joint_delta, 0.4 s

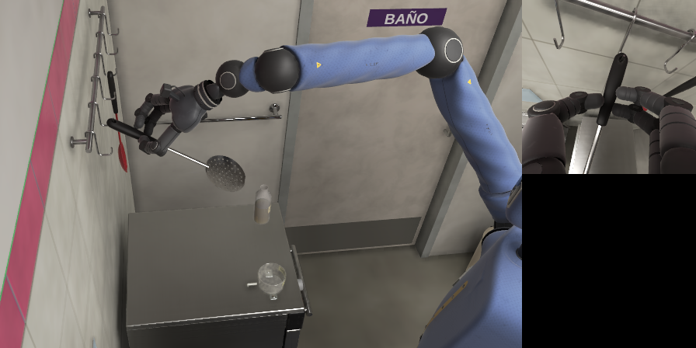R joints 142 -4 -110 70 -46 19 -137, 876 365 658, 64 45 -63, 69 -70 20, 14, tips 0 -19 159, 15 19 159, -15 15 161. Torso joints 944. Camera 118 1038 1473, 39 -62 -68, -81 -58 6

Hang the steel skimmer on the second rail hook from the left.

R452572512636633275510486t500513491i500496500m500485488
